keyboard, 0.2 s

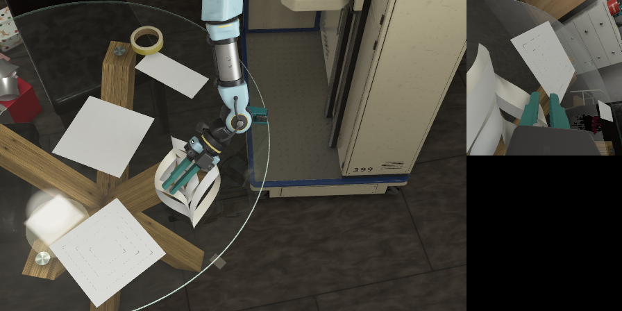R -164 1419 787, -68 53 -50, -69 -70 20, 13. Camera 2256, 0 85 53, 100 0 0

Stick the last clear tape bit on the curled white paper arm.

> r2
